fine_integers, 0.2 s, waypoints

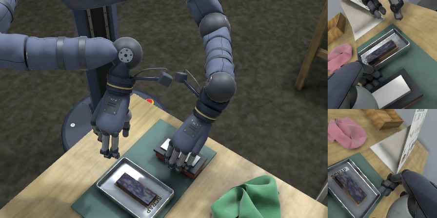R 584 -111 124, 0 0 -100, 73 -69 0, 50, tips 15 14 124, 24 79 125, 7 79 125, -10 41 66, -22 39 60. L 613 36 37, -10 -6 -99, -49 87 -1, 60, tips 15 -6 125, 21 -81 126, 4 -80 126, -12 -80 122, -28 -77 109. Base. Camera 1122 -214 867, -61 25 -75, 38 93 0
58405,-11116,12443,28864,12394,44,5006,1494,1390,12427,2372,7910,12512,665,7881,12498,-1007,4066,6593,-2151,3884,5979,61346,3574,3747,7722,-29337,516,5969,1550,-607,12464,2102,-8103,12588,377,-8048,12559,-1240,-8005,12155,-2790,-7713,10931,0,0,0

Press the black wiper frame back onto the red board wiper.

58421,-11114,12427,28938,12190,-27,4984,1508,1379,12425,2369,7916,12510,658,7849,12491,-1010,4066,6534,-2125,3889,5989,61036,3760,4868,8065,-29760,224,6562,1521,-619,12467,2105,-8632,12590,373,-8677,12558,-1243,-8654,12155,-2779,-8671,10933,28,0,-6
